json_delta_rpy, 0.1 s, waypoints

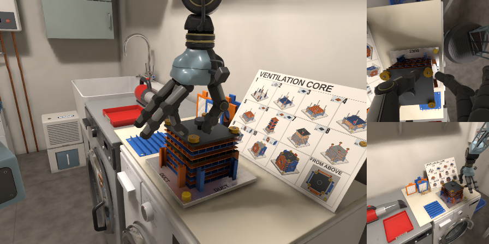R 507 -206 193, 1 1 -100, -89 46 0, 34, tips 0 -30 175, 30 124 157, 0 27 178, -30 125 156. Base. Camera 92 -519 402, 71 60 -36, 65 -76 3

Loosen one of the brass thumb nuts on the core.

{"arm": {"position": {"x": 1.8, "y": 3.3, "z": -21.5}, "rotation": {"roll": -0.1, "pitch": 0.1, "yaw": 0.2}, "thumb": {"thumb_x": 0.0, "thumb_y": -0.1, "thumb_z": -0.1}, "index": {"index_x": 0.0, "index_y": -0.4, "index_z": 0.5}, "middle": {"middle_x": 0.0, "middle_y": 1.2, "middle_z": 0.0}, "ring": {"ring_x": 0.0, "ring_y": 0.7, "ring_z": -0.3}}, "base": {"forward": -0.1, "left": 0.0, "turn_left": 0.0}}
